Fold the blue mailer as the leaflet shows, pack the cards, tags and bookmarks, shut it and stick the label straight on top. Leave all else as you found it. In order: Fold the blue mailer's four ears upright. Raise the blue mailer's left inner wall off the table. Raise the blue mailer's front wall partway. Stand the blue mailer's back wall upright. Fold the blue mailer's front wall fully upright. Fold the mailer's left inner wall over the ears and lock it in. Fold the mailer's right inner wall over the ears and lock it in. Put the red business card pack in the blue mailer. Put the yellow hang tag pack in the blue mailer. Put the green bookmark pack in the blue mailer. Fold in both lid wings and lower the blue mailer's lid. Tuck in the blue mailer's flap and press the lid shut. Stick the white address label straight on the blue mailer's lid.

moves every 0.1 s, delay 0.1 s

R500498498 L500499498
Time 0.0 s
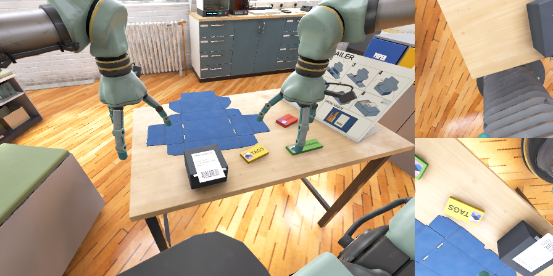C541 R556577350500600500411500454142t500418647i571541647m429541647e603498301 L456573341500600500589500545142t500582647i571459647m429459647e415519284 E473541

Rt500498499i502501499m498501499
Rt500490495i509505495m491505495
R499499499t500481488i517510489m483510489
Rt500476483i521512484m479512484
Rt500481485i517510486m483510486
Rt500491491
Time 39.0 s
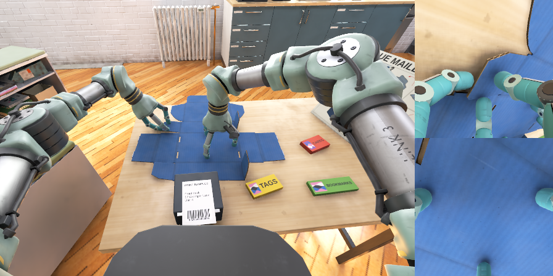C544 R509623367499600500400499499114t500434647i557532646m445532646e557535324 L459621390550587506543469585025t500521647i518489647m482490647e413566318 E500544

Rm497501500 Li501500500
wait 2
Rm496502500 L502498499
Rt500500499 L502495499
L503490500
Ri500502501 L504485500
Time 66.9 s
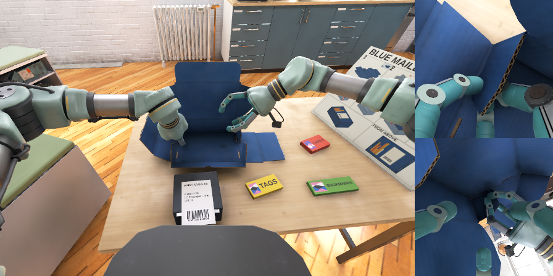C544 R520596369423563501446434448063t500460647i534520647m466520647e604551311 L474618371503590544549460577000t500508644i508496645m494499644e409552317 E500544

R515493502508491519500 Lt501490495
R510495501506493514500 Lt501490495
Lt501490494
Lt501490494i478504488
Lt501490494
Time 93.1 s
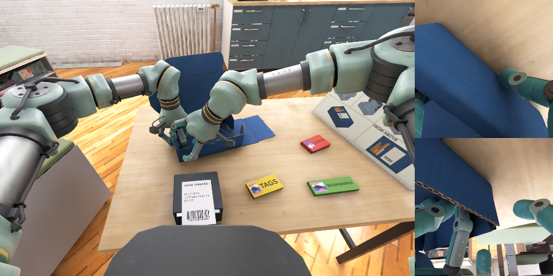C544 R484605349449585513432469434068t500458646i536521646m464521647e577531319 L475621367508599491400508499037t500527647i523487646m477487647e422554321 E500544

Lt500480491i477514487m523513487
Lt500481491i478514487m521512487
Lt500486493i485511491m514508492
L501498498t500486494i491509495m510507495
Lm510508495
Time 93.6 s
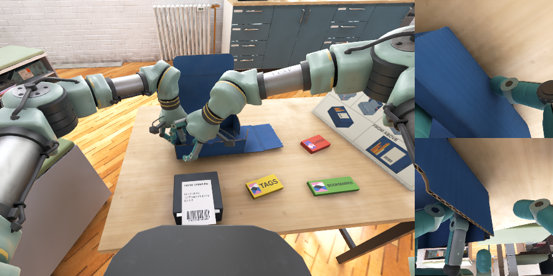C544 R484605349449585513432469434068t500458646i536521646m464521647e577531319 L475621367508599491400507499005t500515642i506494639m494495639e422554321 E500544

Lt500485493i490509493m511509493
L500498499t500484492i489510492m512510491
hold
L500498499
hold
L500497498t500483492i489511492m512511491
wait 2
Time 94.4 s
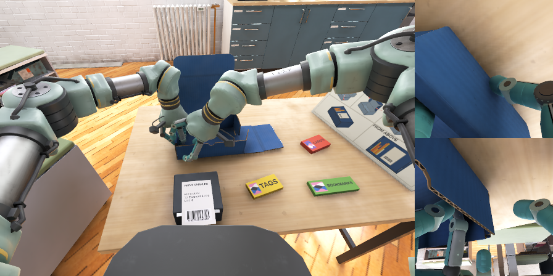C544 R484605349449585513432469434068t500458646i536521646m464521647e577531319 L475621367507599491400507499004t500514644i506494641m494495641e422553321 E500544

L500498499t500483490i489511491m512512490
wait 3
Lm511513489
hold
hold
L500499499501503500500
L500500498501505500500
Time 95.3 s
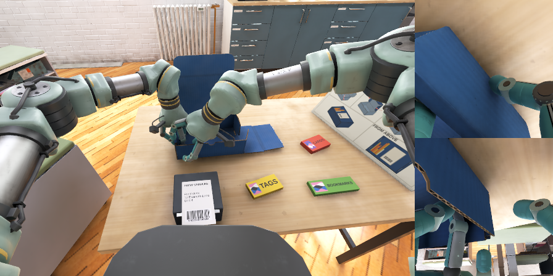C544 R484605349449585513432469434068t500458646i536521646m464521647e577531319 L475620367507599491400507499004t500514644i506494642m494495641e422553321 E500544

R502499501 L500500498500507500500
R503500503 L500501498500508500500
R503500503 L500501499500507500500t500482490i490511492m511514490
R502500501 L501502499500506500500
hold
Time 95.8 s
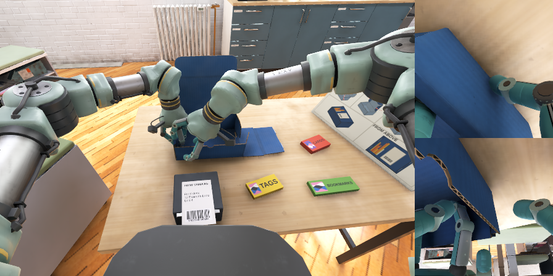C544 R485606350449585513432469433068t500458647i536521646m464521647e577531319 L475621367506599490401507508004t500515644i506494642m494496641e423553322 E500544

hold
L500500498
Li491511492
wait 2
Lt500486493i496509496m507512493
Lt500488494i499507498m504511495
Lt500490495i502506500m502509497
Lt500491495i503505500m500508497
Lt500492496i504504501m500507498
Li505504500m499506498
Lt500492496i505504501m499505499
Li505504501
R500501499500498500500 Lt500493497m499505500
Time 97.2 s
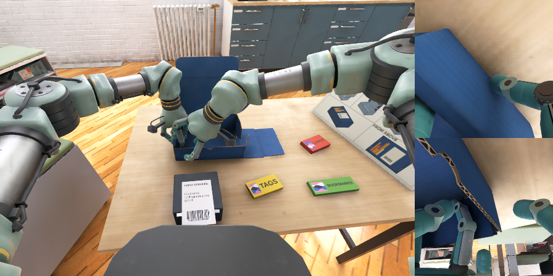C544 R485606350449585513432469434068t500458647i536521646m464521647e577531319 L475621367506599490401507511007t500516645i508493643m493496641e423553322 E500544

R500504498500496500500 Li505504501m498504500
R501507498500495500500
R501509498
R502509498
R502509499
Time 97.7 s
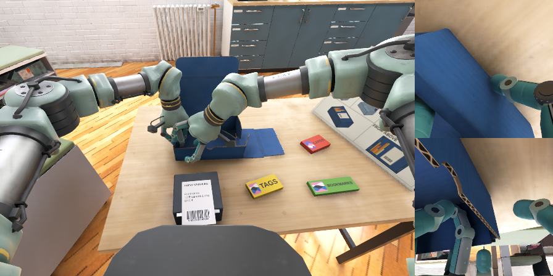C544 R485609350448585511435469430068t500458646i536521646m464521647e577534320 L475621367506599490401507511007t500516645i508493643m492496642e423553322 E500544

R502509499
R503509499
R503511499
R504513499m503497500e498506502
R503513499m505495500
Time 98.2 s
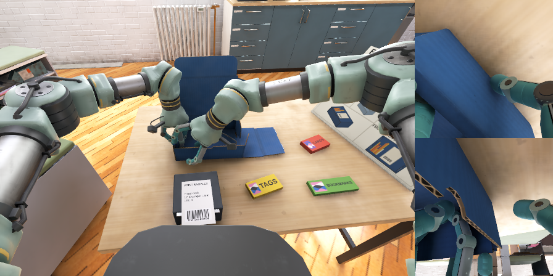C544 R486612350447584512436469430073t500458646i536521646m458527646e579537321 L475621367506599490401507511008t500516645i508493643m492496642e423553322 E500544

Rm508492500 L500500499
R501510498m511489500
R501509498m513487500
Rm514485500
Rm516484500
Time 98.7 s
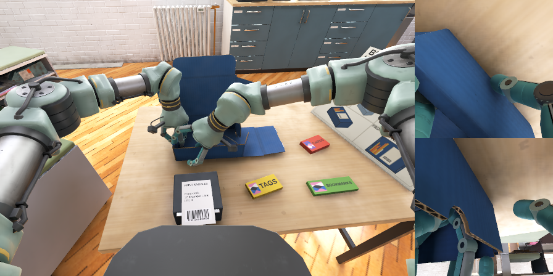C544 R486612351445583512437468429075t500458646i536521646m456529646e579537321 L475622368506599490401507511008t500516645i509493643m492496642e423554322 E500544

Rm517482500
R502512498m518482499 Li505504501
R504515498m519481498
R505518499m519481498
R506519499m521479497
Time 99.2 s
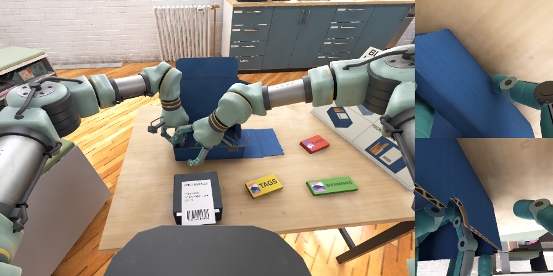C544 R487612351444582512437468429074t500458646i536521646m457527647e580537321 L475622368506599490401507511008t500516645i509493643m492496642e423554323 E500544

R505519499m523478497
Rm525476496 Lt499492496i504504500
Rm527474495
Rm528472494
Rm530471493
Rm531470492
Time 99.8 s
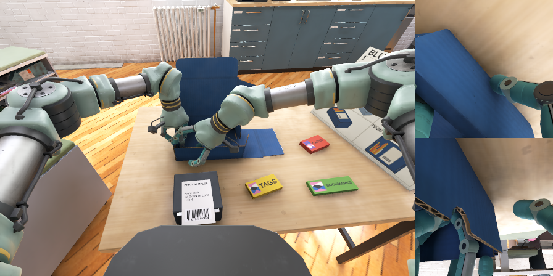C544 R487613351443581513438468428076t500458646i536521646m455529647e582539321 L475622368506599490401507511009t500516645i510493643m492496642e424554323 E500544

Rm533469490 Lt499493497i503505500m499504500
Rm534468489
Rm535467488
hold
R505518499m534467488
R505520499 L500501499
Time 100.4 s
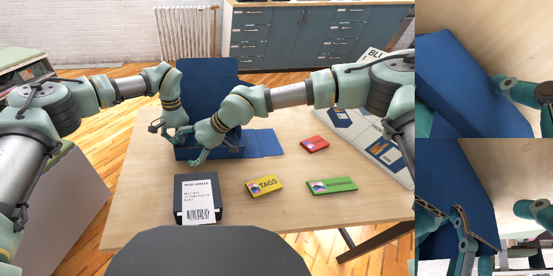C544 R487613351443581513439468428074t500458646i536521646m456527647e582539321 L475622368506599490401507511009t500516645i510493643m492496642e424554323 E500544

R506522499m534467487 L500502499
R507524499 L500503499
R507525499
Rm535466486
R506523499
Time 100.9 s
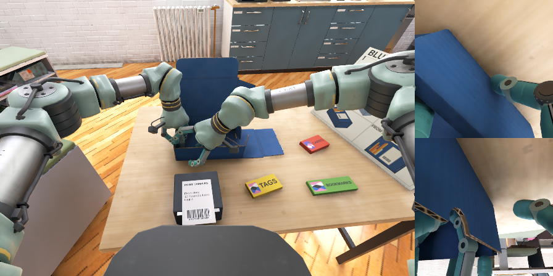C544 R487613352442580513439468427075t500458646i536521646m455527646e582540321 L475622368506599491401507511008t500516645i509493643m492496642e424554323 E500544

Rm537465486
Rm537465485
hold
Rm537464485
hold
hold
Lt499494498i503504500m500504499
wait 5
L500501499t500497498i501502500m500502499
Rm537464485 Lt500499500i501500500m501500500
L500500499t500502500i502499500m499499500
L499499500t500502500i503499500m498499500
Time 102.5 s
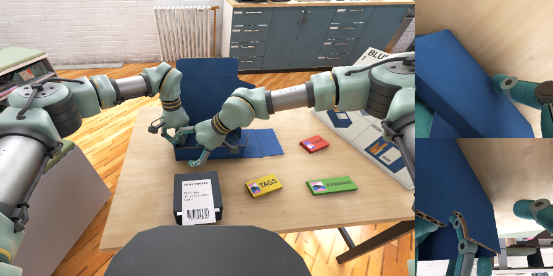C544 R487613351442580513440468427075t500458646i536521646m454527646e582540321 L475622368506599491401507511009t500516645i509492643m492495642e424554324 E500544

L499498500t500501500i502500500
Rm536464485 Lt500502500i503500500m498499500
Li503499500m497499500
L500499501m498500500
Lt500502500i504499501m498499501
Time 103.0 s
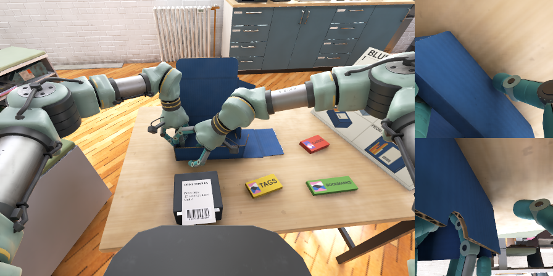C544 R487614351442580513440468427075t500458646i536521646m454527646e582540321 L475622368506599490401507511017t500520645i513490643m488493642e424554323 E500544

hold
Li503500501
Lm499500500
Li502501500
hold
Li501501500
hold
Rm537465486
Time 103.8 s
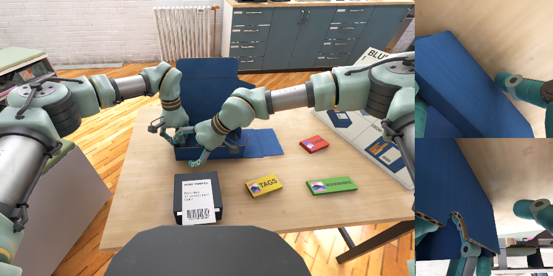C544 R487614351442580513440468427075t500458646i536521646m454526646e582540321 L475622368506599490401507511021t500521645i516489644m487493643e424554324 E500544

Li500502500
L500500501
L500500502i499502500
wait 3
R505518500 Li498501499
R504515500
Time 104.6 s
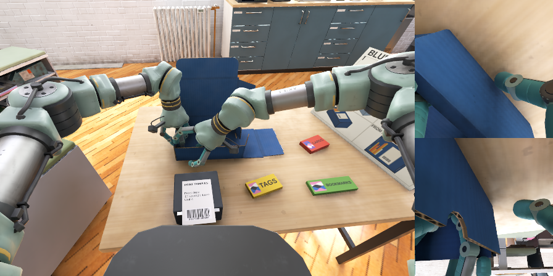C544 R487614351442580513440468427075t500458646i536521646m454526646e582540321 L475622368506599490401507511020t500521645i516490644m487493643e424554324 E500544

R502510500
R501506500
R501503499
R501502499
R501501499 Li500503499
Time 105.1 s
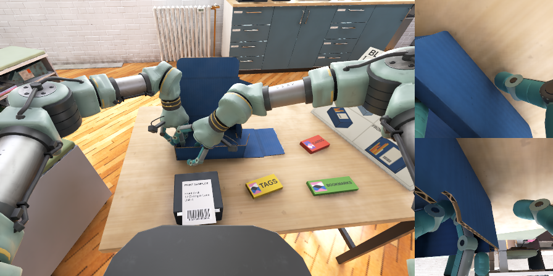C544 R486612351444582512438469428069t500458646i536521646m460519646e581538321 L475622368506599490401507511020t500521645i514488644m486492643e424554323 E500544

R502500499
R502499499m527480487 Li500505499m501501499
R502497498m524484489 Li501505499
R499486499m496506504 Lt500501500i503501501m498499501
R499482498m479520511 Lt500502501i504498502m496498502
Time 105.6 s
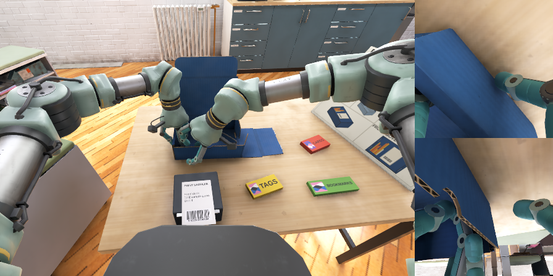C545 R486610350448584511436469430048t500458646i536521646m489495634e578534320 L475622367506599490401507511019t500521645i514492643m487493643e424553322 E500544

R500486497m477522511 Li504497503m495497503
R500492498m484517505 Lt500502501i504497502m495497502
Rm492509502 Li503498502
Li503499501m497498501
Li502499501
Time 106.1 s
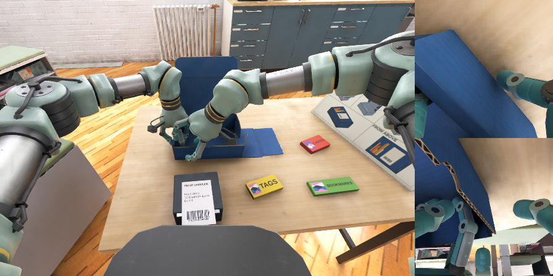C544 R486606350448585511435469430067t500458646i536521646m465519646e578532319 L475622367506599490401507511029t500524646i519489646m481489645e424553322 E500544

hold
R503498498 L500498499
R509495499 L499495501
R521490499 L499486502
R535483500 L499473503
R548481500 L499460502
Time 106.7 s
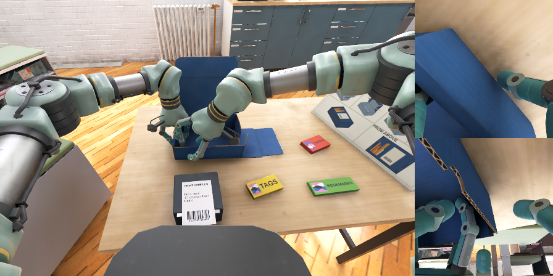C544 R488605350448585511435469430068t500458646i536521646m464521647e581532318 L475620368506599490401507511032t500524646i521488647m479488646e424552322 E500544

R557482501 L499449501
R550488500 L497453500502498501500t500506500i505497500m495497500
R531493500 L493469500504494503500
L488486500506490504500
L485495500507487505500
